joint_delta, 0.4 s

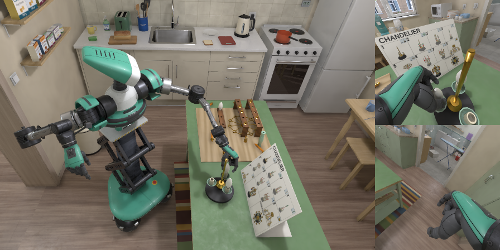R joints 117 113 -75 135 88 -89 55, 330 -398 378, 12 22 -97, 87 -50 -1, 42, tips 15 8 124, 15 86 125, 6 44 75, -10 40 66, -21 39 59. L joints 78 44 -79 76 54 -46 80, 693 205 162, 23 -45 -86, -89 -46 1, 26, tips 16 -17 124, 15 -74 125, 6 -43 75, -10 -40 66, -21 -39 60. Torso joints 292. Base. Camera 1080 -601 1278, -49 55 -68, 73 69 4

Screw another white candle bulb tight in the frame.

R500499500497500500498501t500500500m500500500r500500500l500500500 L509534484514524515485499t499499500i500499500m500500500r500500500l500500500 B500500500
